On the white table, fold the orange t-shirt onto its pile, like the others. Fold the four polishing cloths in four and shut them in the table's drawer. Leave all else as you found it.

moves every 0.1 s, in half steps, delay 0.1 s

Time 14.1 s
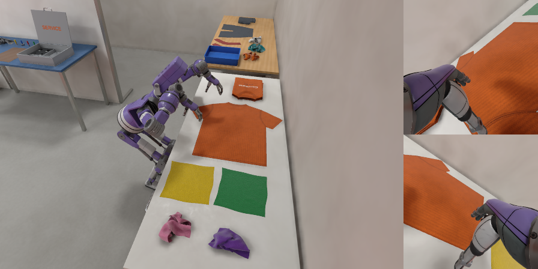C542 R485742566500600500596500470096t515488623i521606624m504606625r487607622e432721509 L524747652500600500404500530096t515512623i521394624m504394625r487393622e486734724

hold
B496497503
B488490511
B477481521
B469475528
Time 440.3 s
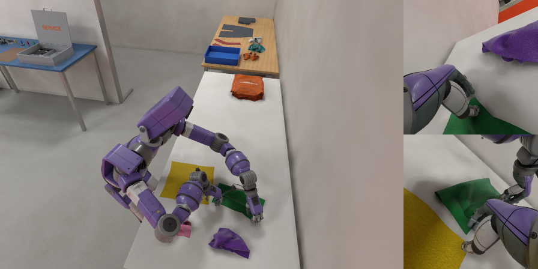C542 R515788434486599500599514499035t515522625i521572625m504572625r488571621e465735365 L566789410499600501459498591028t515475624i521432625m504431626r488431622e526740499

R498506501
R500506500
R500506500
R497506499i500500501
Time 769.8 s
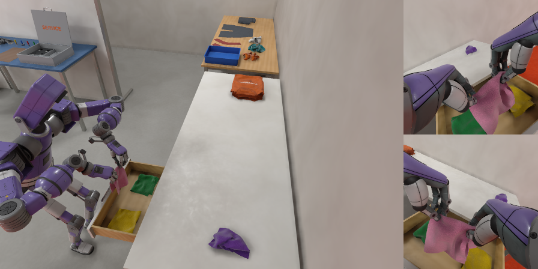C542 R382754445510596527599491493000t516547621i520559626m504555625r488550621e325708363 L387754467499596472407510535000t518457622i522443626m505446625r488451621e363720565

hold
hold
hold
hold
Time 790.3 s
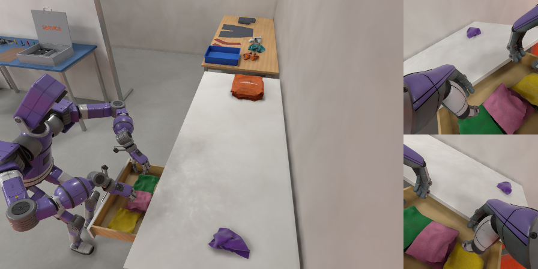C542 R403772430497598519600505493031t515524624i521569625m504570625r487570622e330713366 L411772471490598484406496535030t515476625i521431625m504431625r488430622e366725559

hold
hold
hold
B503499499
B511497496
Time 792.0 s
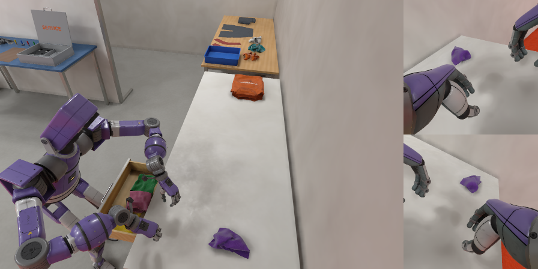C542 R446772374500598519597505476031t515524624i521569625m504570625r487570622e364713323 L462772414488598486414497550030t515476625i521431625m504431625r488430622e435724506

B528491488
B517495493
hold
hold
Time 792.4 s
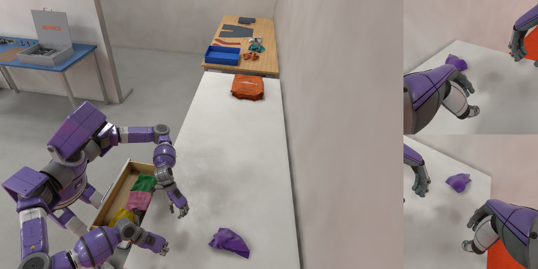C542 R453772363500598519596505473031t515524624i521569625m504570625r487570622e368713316 L470772403488598487415496553030t515476625i521431625m504431625r488430622e443724498

hold
hold
hold
L500500500
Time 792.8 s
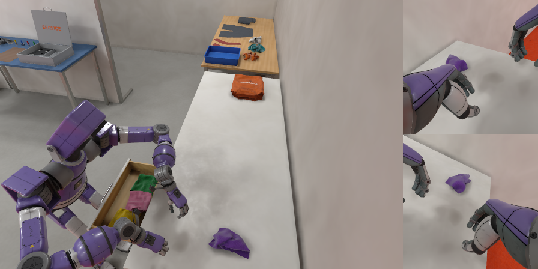C542 R452772364500598519596505473031t515524624i521569625m504570625r487570622e368713317 L469772403488598486415497553030t515476625i521431625m504431625r488430622e443724498

hold
hold
hold
R499498498t500496500i500504500m500504500r500504500 L504500499499500498500t500504500i500497500m500496500r500497500
R499496496502500499500 L510500498500498494500t500505500i500495500m500494500r500495500
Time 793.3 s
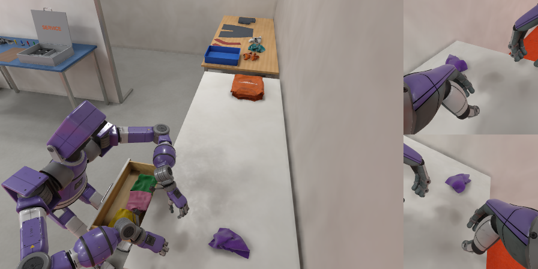C542 R453772364500598519596505473031t515524624i521569625m504570625r487570622e368713316 L469772403488598486415497553030t515476625i521431625m504431625r488430622e443724498

R499492492504502499500 L516500496500496489500m500495500
R500490489506502498500 L519500495501496487500
R500488487508502497500 L525500493501496485500
R500486487508502497500 L529500492500494483500
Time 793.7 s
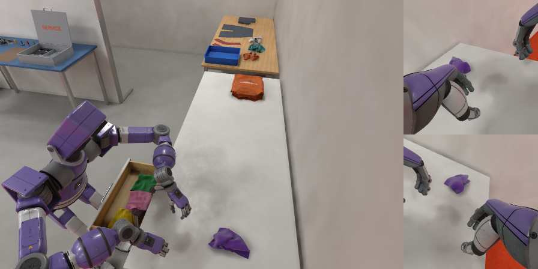C542 R452770362502598522596505472038t515520624i521573625m504574625r487574622e366713315 L473772403496599487414504551039t515480625i521426625m504426625r488425622e443725497

R500486487508502497500 L530500489499494481500
R500486487508502497500 L532500488499494481500
R500486487508502499500 L533500490499494481500
R501486487506504498500 L532500488499494481500
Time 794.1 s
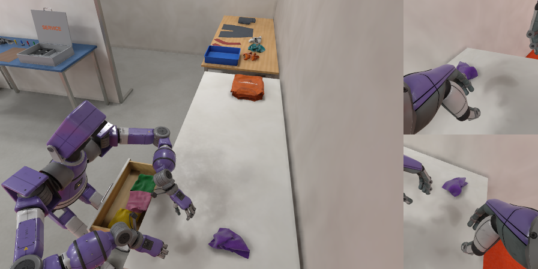C542 R452767360504596527596505471038t515520624i521573625m504574625r487574622e362712314 L480772400510599487413515547040t515480625i521426625m504426625r488425622e444727494

R502486489506504498500 L534500488501494480500
R500488489508502497500 L534502488501494480500e503504480
R500486487510502498500 L536502487499496481500e502504482
R500488487510502498500 L536502487495496481500e501510485
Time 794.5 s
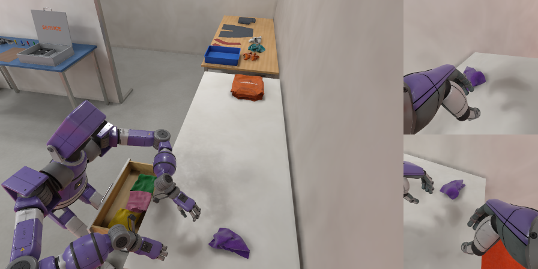C542 R453764357506595532595505469038t515520624i521573625m504574625r487574622e360712313 L488772398524596488414527544040t515480625i521426625m504426625r488425622e444728489

R501488491510500498500 L534504488493498481500
R502488489510500498500 L536508487491502482500
R502486489512500498500 L537512484489504483500
R500488489512500498500 L538516482490502484500
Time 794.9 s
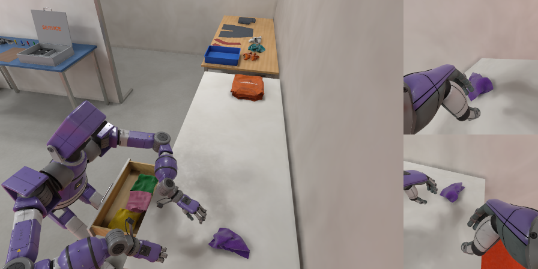C542 R453761355507592539595506469038t515520624i521573625m504574625r487574622e357712312 L497773395537591483419541542040t515480625i521426625m504425625r488425622e443732487

R502488489512500498500 L538518482489502483500
R502488489512500498500 L537522480489502483500
R503488490512500498500 L539526479489502483500
R503490490512500498500 L539526479491502482500e492528471
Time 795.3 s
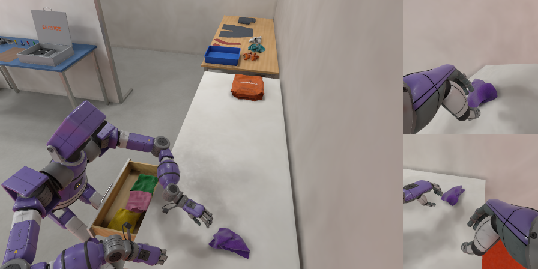C542 R453758353509588547595507470038t515520624i521573625m504574625r487574622e355712311 L505777390547585475425553539040t515480625i521426625m504425625r488425622e442739483

R503490490509500497500 L535524479492502484500
R503490490509500497500 L531522480493502486500
R502494493508500499500 L523518487494502489500
R500496496 L516512492495502493500
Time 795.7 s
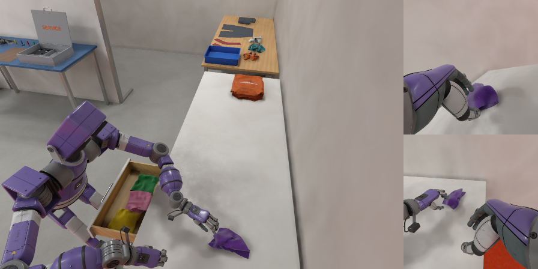C542 R454756351510584554595507470038t515520624i521573625m504574625r487574622e353713311 L513781386556577470432563537040t515480625i521426625m504425625r488425622e440744477

R502498499502500499500 L509504495497500497500
hold
R500500500 L500500500
hold
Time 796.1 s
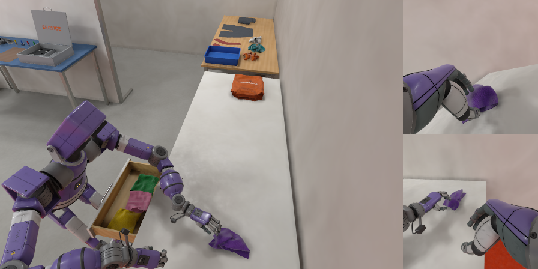C542 R454755351510583555595508470038t515520624i521573625m504574625r487574622e353713311 L514782385557576468434565536040t515480625i521426625m504425625r488425622e439745475

hold
L502502499
L504504499
L505504496
L505504496
L504504499
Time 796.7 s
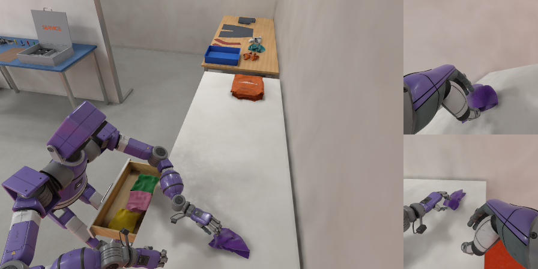C542 R454755351510583555595508470038t515520624i521573625m504574625r487574622e353713311 L515783384557576468434565536040t515480625i521426625m504425625r488425622e439746474

L504506499
L504506499
L504506499
L502506499
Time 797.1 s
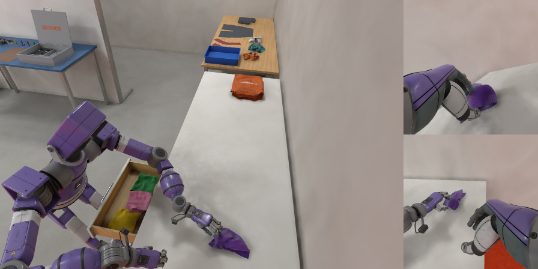C542 R454755351510583555595508470038t515520624i521573625m504574625r487574622e353713311 L516784384557576469434565536040t515480625i521426625m504425625r488425622e439746473

L502506499
L502504499
L502504499
L502506499
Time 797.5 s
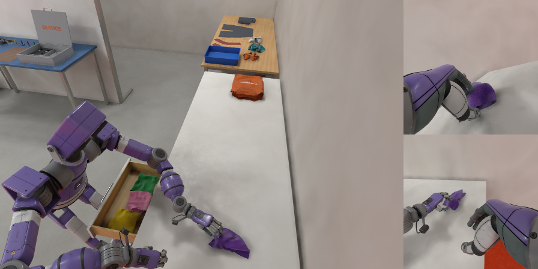C542 R454755351510583555595508470038t515520624i521573625m504574625r487574622e353713311 L516785384557576469434565536040t515480625i521426625m504425625r488425622e438747472

L500506500
L500504500
L500500500
Lt500503500
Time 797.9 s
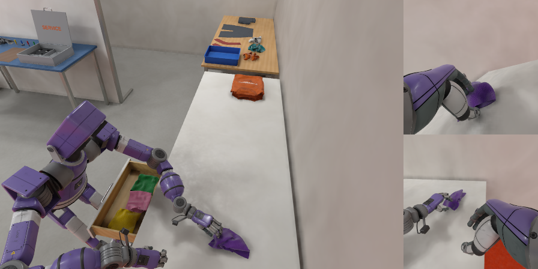C542 R454756351510583555595508470038t515520624i521573625m504574625r487574622e353713311 L516786384557576469434565537039t515479624i521426625m504425625r488425622e438747472

hold
Lt501503500
hold
Lt501503500
L500500500
L503500501499500498500
L504500500
L505500502
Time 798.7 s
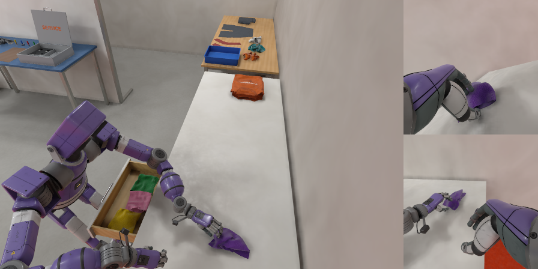C542 R454755351510583555595508470038t515520624i521573625m504574625r487574622e353713311 L517786384558575468434566536041t516481624i521426625m504425625r488425622e438747472

L507500502t499502501
L511500502
L511500500
L511502500
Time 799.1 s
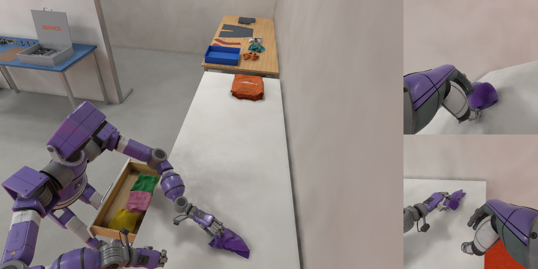C542 R454755351510583555595508470038t515520624i521573625m504574625r487574622e353713311 L519786384558575468434566536041t516481625i521426625m504425625r488425622e438747471

L510502498t498501500
L511502500
L510502498
L510500498
